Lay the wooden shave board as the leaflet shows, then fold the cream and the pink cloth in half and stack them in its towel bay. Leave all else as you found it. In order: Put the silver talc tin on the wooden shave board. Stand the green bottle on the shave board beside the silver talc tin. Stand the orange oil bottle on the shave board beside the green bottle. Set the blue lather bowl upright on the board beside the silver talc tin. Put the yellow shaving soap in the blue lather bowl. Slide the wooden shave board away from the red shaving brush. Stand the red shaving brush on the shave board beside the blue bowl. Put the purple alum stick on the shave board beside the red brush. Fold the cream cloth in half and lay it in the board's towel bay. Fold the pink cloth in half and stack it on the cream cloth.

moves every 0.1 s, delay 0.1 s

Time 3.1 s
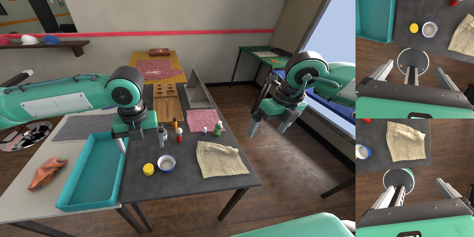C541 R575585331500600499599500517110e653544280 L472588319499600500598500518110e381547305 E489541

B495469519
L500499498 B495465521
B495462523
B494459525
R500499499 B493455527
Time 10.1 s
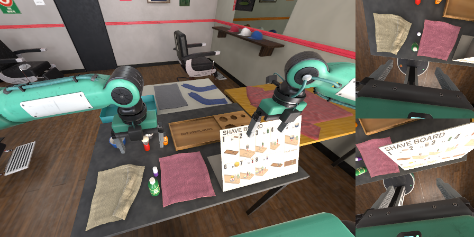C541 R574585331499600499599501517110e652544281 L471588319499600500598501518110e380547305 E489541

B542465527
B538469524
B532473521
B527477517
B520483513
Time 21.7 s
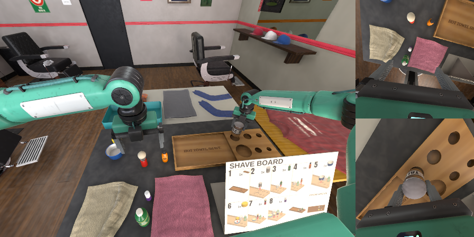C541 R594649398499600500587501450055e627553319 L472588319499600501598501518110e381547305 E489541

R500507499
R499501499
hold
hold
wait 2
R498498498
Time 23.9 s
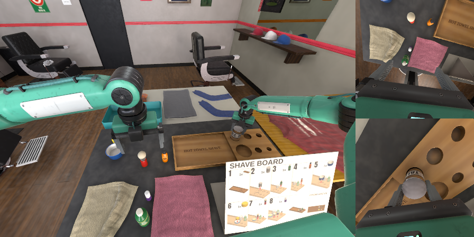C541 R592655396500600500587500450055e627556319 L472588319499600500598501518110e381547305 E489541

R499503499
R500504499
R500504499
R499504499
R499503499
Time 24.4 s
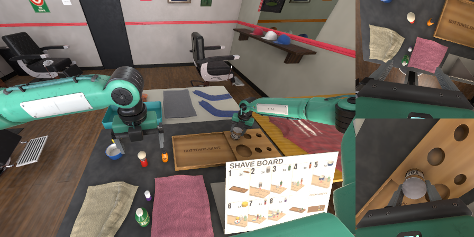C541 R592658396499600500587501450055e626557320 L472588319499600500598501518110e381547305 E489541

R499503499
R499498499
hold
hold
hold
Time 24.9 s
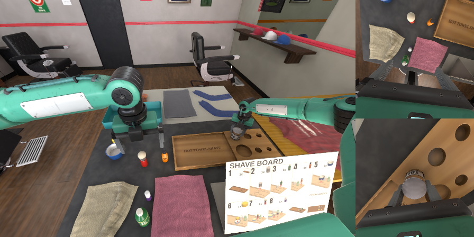C541 R592659396500600500587501450055e626558320 L472588319499600500598501518110e381547305 E489541

hold
hold
R499498498500500500516 L498498498
L493492498
L486486496
R500494499 L471484493
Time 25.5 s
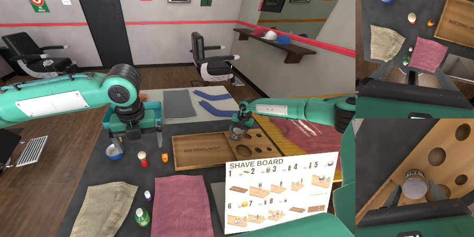C541 R592659396499600500587501450071e626558320 L469585318499600501598501518110e378546303 E489541

R500489498 L457484491
R498479498 L449486489
R495471496 L447490488
R483473484500501499500 L447494488
R469480473500501499497 L447497489
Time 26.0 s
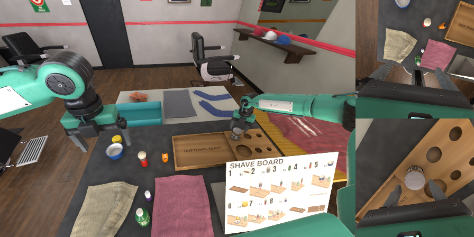C541 R589648393500600500586500450071e629553317 L442579313500600501598500518110e357547283 E489541

R462486467500501500500e502489497 L448501489
R460489465e500490499 L451505490500500500500
R460491465500501500500e497492502 L465509492
R460492466 L480511495
R461494466 L492507498
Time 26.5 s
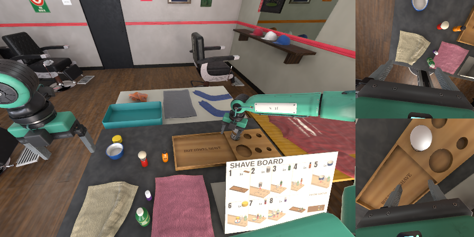C541 R567642376500600501586500448068e630548316 L421583310500600501598500518110e345552261 E489541

R462495466499501500500
R461494466e487494511
R460494466500501500500e484493513
R460494465e483496514
R461495465e481496515
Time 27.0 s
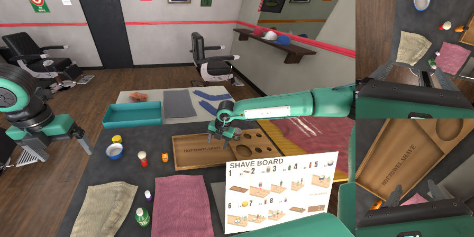C541 R545639357501600501585500447068e623545322 L420583309500600500598500518110e344553261 E489541

R461495465500501501500e475495517
R461495466
R461496467500501500500
R461497466
R460496466500501500500e462497520
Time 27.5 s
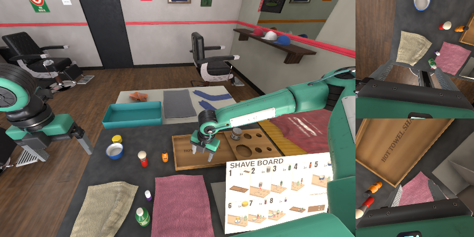C541 R523637338500600501584500445068e608542332 L420583309500600500598500518110e345553261 E489541

R461497466e458497519
R461497466e457501518
R461497466500501500500e453502516
R461498466e451502514
R460499466500501501500e448503511
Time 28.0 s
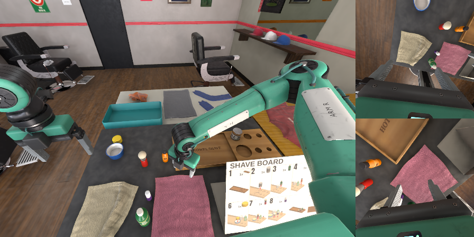C541 R500636319501600501583500444068e582542341 L420583309500600500598500518110e345553261 E489541

R461499466
R461499466500501500500
R461500467
R461501467
R463502468500501501500e448507495
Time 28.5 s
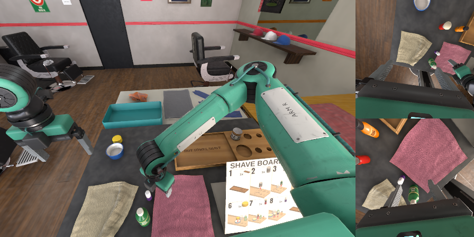C541 R477636301501600500582499443068e552545344 L420583309500600500598500518110e345553261 E489541

R466504470e453508494
R474506477e466509495
R484507485e478507496
R493504493e490505498
hold
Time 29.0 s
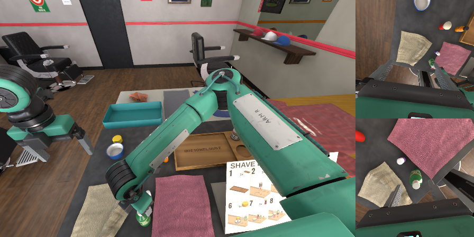C541 R465639290501600500581500442068e535549342 L421584310500600501598500518110e345553261 E489541

hold
hold
hold
hold
R502500499
R503500500 L502498499
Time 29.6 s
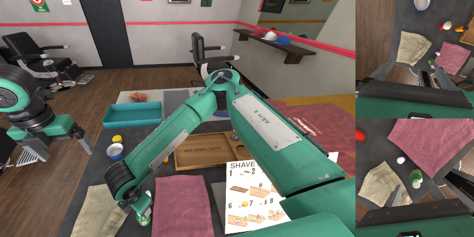C541 R465639290500600500581500442068e535549342 L421583309500600501598500518110e345553261 E489541

R503500500
L502499499
hold
hold
R498504493
R495510488
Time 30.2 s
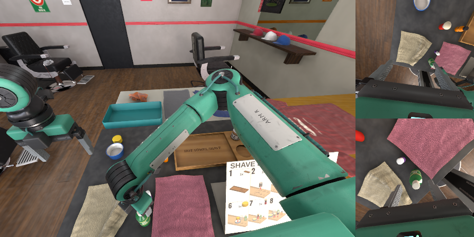C541 R465639290500600500581500442068e534550341 L421583309500600501598500518110e345553261 E489541

R496520490
R498529496
R501532499 L502499499
R502530500
R501524500
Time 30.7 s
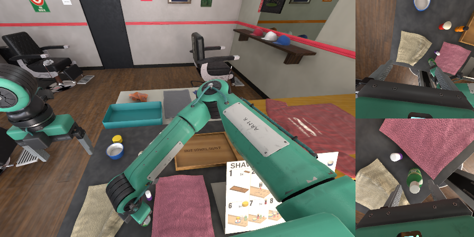C541 R463653287500600500581500442068e530560340 L421583309500600500598500518110e345553261 E489541

R501516499
R501508499
hold
hold
R501499499500501500460
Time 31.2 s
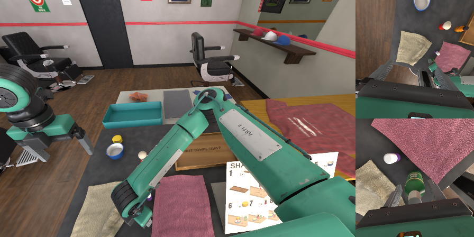C541 R463660287500600500581500442068e529563340 L421583309500600501598500518110e345553261 E489541

R501499499500501500460
R501499499500500500460
R501499500500500500460
R501497499500500500490
R502490499500500501490
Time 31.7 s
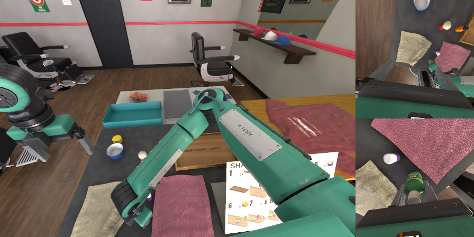C541 R463659287501600500581499441043e529563340 L421583309500600501598500518110e345553261 E489541

R503480500500500501490
R508468505e511475504 Le500501500
R516459510
R525460516500501500500
R532466522500502500500
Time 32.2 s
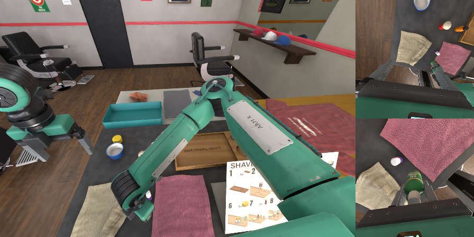C541 R468644290499600500581500441043e540550343 L421583309500600501598500518110e345552261 E489541

R537472525
R539476527500501499500
R540480528500501499500
R541482528500501500500
R541485528500501500500e558486492
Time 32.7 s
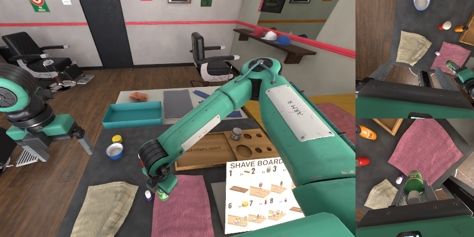C541 R489631306500600500579500439043e571540343 L421583309500600501598500518110e345552261 E489541

R542486529500501500500e555488487
R541488529500501500500e556492485
R542489529500502500500
R542490529
R542492529
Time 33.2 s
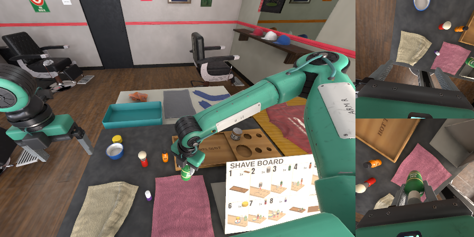C541 R512625323499600500578500437043e602536333 L421583309500600501598500518110e345553261 E489541

R542493530500501499500
R542493530e541500475
R541494530500501500500e536502475
R541496530500502500500e533505476
R542497531e529506477
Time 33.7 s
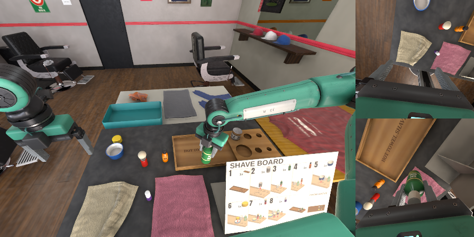C541 R535621340500600500577500436043e624538319 L421583309500600500598500518110e345552261 E489541

R542497530e524507479
R542498530500501500500e522507480
R541499531500502500500e517507484
R541500531e514507486
R541501531e511507489
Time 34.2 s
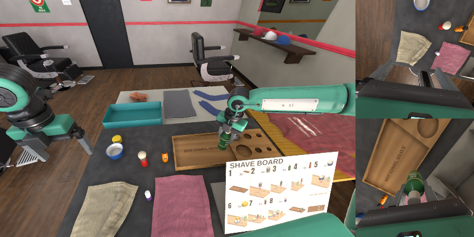C541 R559621358499600499575500434043e636542308 L420583309500600501598500518110e344553261 E489541

R541502531501501500500e508505491
R541503530501502500500
R542504530
R541506530500501499500
R540508530
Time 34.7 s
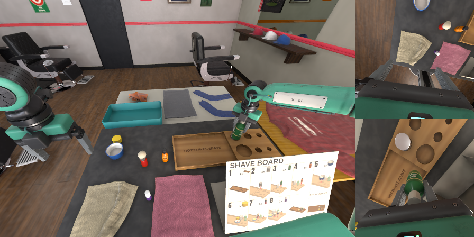C541 R582624375499600500574500432043e640545304 L420583309500600500598500518110e344552261 E489541

R540510530501501500500e495504508
R539513530501501500500
R538516529501501500500
R536521528501502499500
R533526525
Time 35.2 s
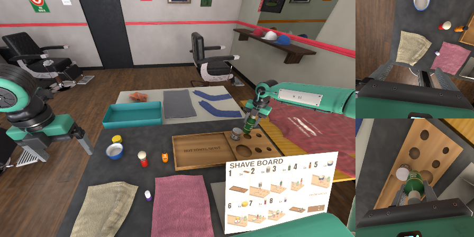C541 R605632392499600500572500431043e637550308 L420583309500600501598500518110e344553261 E489541

R525531519
R516533513500501500500
R506527506
R500518501e492508508
R499508499e494502506
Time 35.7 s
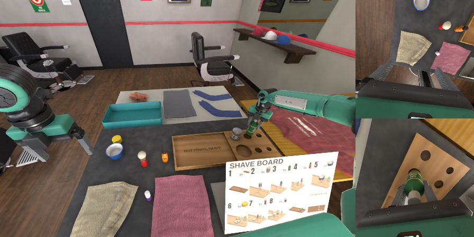C541 R615649399500600499571500430043e632557314 L420583309500600500598500518110e344553261 E489541

R499501499 L499499498
hold
hold
hold
hold
R498497498
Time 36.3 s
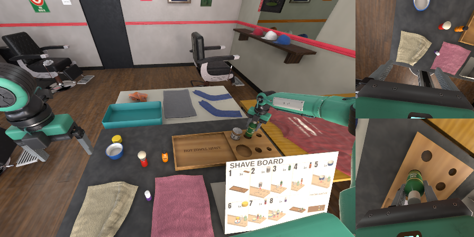C541 R615650400500600500571500430043e631556315 L420583309500600500598500518110e344552261 E489541

hold
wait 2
R499499498
R498501497
R498503497
R498504497
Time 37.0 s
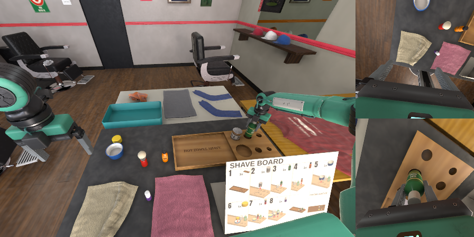C541 R615651399500600500571500430043e632556315 L420583309500600500598500518110e344552261 E489541

R499504498
R499503499
R499503499
R500503499
R500503499
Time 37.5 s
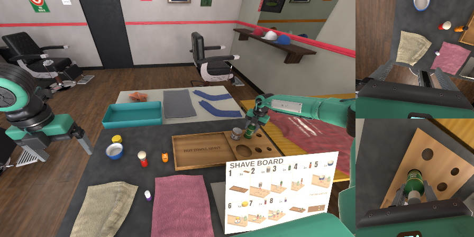C541 R614654399500600500571500430043e631558315 L420583309500600500598500518110e344552261 E489541

R499504499
R499504499
R500503499
R500503499
R499504498
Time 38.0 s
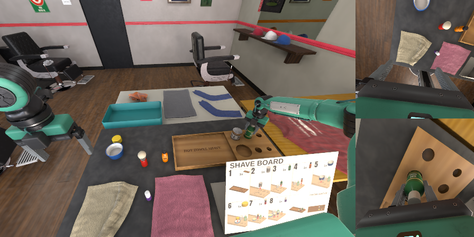C541 R615657399500600500571500430043e630559316 L420583309500600500598500518110e344552261 E489541

R499504498
R500498499
R500498499
hold
hold
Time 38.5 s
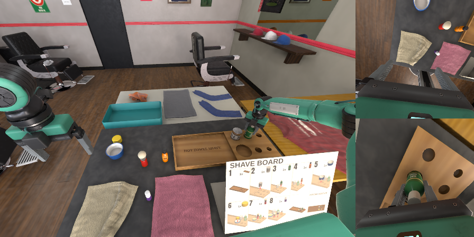C541 R614658399500600500571500430043e630560316 L420583309500600500598500518110e344552261 E489541

hold
hold
R499498498500500500516
hold
hold
R500499499
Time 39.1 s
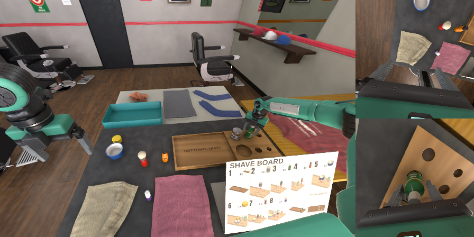C541 R614658399500600500571500430059e630560316 L420583309500600500598500518110e344552261 E489541

hold
R499495499
R499490499
R500479499
R499469498
R493462496
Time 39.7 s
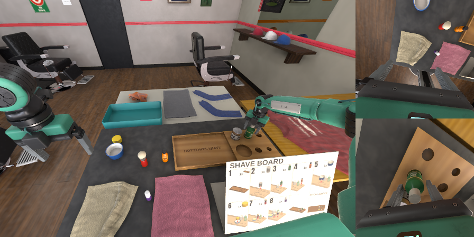C541 R614651399500600500571500430059e632556314 L420583309500600500598500518110e344552261 E489541

R484461493
R469471490500501500500
R456485486500502500496e496488503
R449493484500502500500
R448496484500502500500
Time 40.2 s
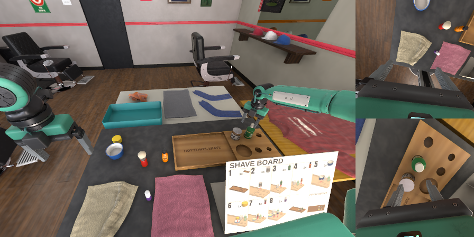C541 R598637394500600500570500428055e633549313 L420583309500600500598500518110e344552261 E489541

R449497484500502500500
R449497484
R449498484500501500500e482494516
R448499484500502500500e478494519
R449500485500502500500e477495519
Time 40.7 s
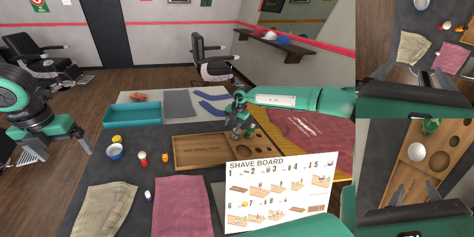C541 R570636386500600500568500426055e625546320 L420583309500600500598500518110e344552261 E489541

R449500485500502500500
R450501484
R449501484500501500500
R449501484500502500500e468498520
R450501485e466497519
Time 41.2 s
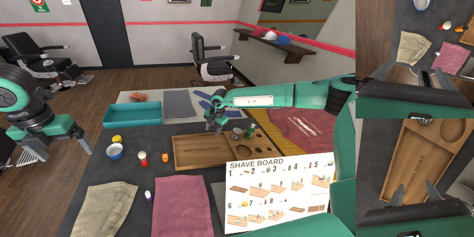C541 R541637378501600500565500424055e611545330 L420583309500600500598500518110e344552261 E489541

R450502485500501501500e465499518
R450502485500502501500
R450503485501502500500
R450504485501502500500
R450505485
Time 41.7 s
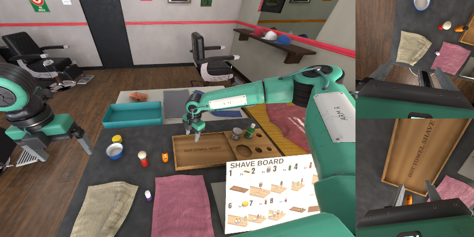C541 R512639370501600500562500422055e590545339 L421583309500600500598500518110e345552261 E489541

R451505486500501500500e455506512
R452507486500502500500e454507510
R455509486e458508507
R467510489e468508504
R479509493500501501500
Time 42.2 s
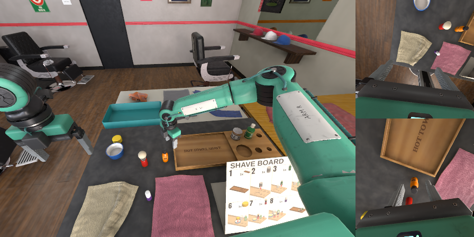C541 R486643363501600500560499420055e568548344 L421583309500600500598500518110e345552261 E489541

R491505497
R499501499
hold
R501499499
hold
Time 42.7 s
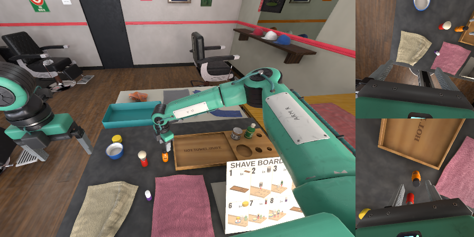C541 R482645361500600500559500420055e566549345 L421582309500600501598500518110e345552261 E489541

hold
R502500500
R503500500
hold
hold
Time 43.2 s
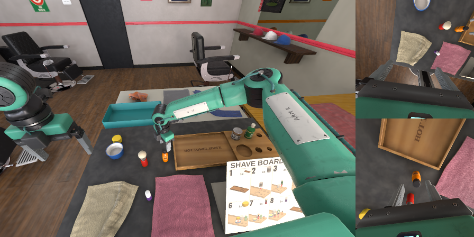C541 R482646362500600500559500420055e566549345 L421582309500600500598500518110e345552261 E489541

hold
R498505495501500500500
R496512492
R497520493
R499526497
R500528498
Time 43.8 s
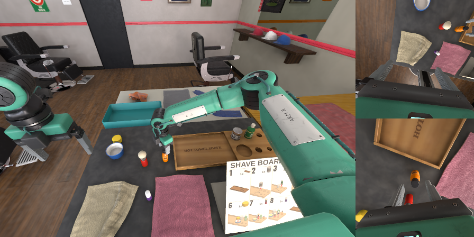C541 R481652359500600501559500420055e563554345 L421582309500600501598500518110e345552261 E489541

R501526499
R501520499
R501514499
R501507499
hold
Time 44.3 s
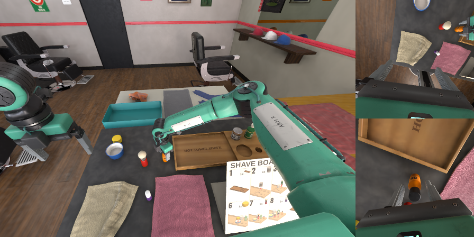C541 R481664359500600500559500420055e561561345 L421582309500600501598500518110e345552261 E489541

hold
R501499500500500500460
R501499500500500500460
R501499499500500500460
hold
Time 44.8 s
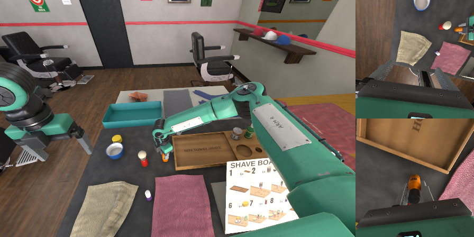C541 R481664359500600500559500420029e561561345 L421582309500600501598500518110e345552261 E489541

R501497499
R501490499
R504481500
R518474503
R533470507e531477498
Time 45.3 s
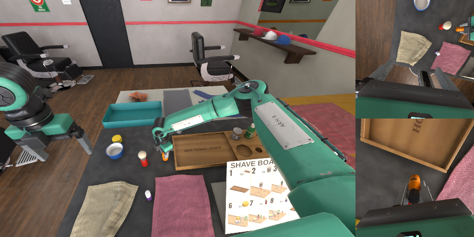C541 R482659359500600501559500420029e566556345 L421582309500600500598500518110e345552261 E489541

R542471510
R545473511
R546475511499501500500
R547476511
R547478511
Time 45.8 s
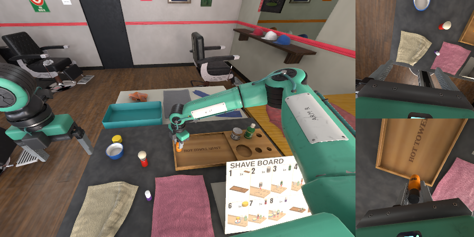C541 R505645366500600500559500419029e589547340 L421583309500600501598500518110e345552261 E489541

R548479512e538488485
R548480512500501500500e535488484
R547480512
R548481512
R549482512
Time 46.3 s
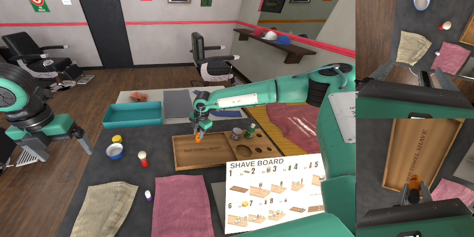C541 R532634373500600500558500419029e610541330 L421583309500600501598500518110e345552261 E489541

R549483512500501500500
R549484512
R549485513e524498481
R549486513e521498482
R549487513e519500483
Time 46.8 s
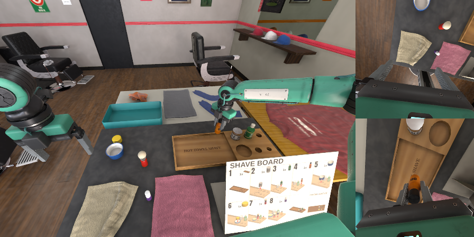C541 R559625381500600501557501418029e626541318 L420583309500600500598500518110e344552261 E489541

R549488512500501500500e517501484
R549490513
R550492513
R551495513
R550497513
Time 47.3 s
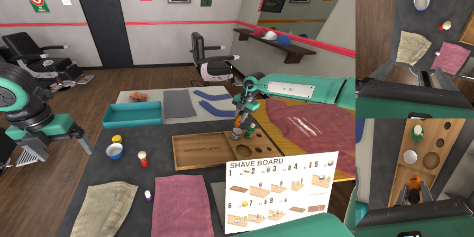C541 R587620388500600500557501418029e636543309 L420583309500600500598500518110e344552261 E489541

R550500514500501499500
R550503513e502505499
R549508513e500503500
R547514513501501500500
R544522512
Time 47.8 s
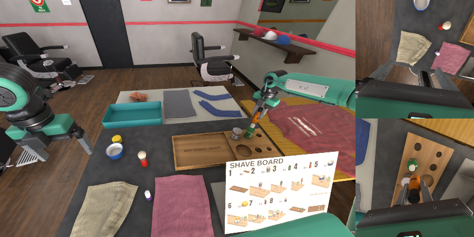C541 R616623396500600500556500417029e638546307 L420583309500600501598500518110e344552261 E489541

R540529511
R532537509
R523542507
R514544504
R506540502500501500500
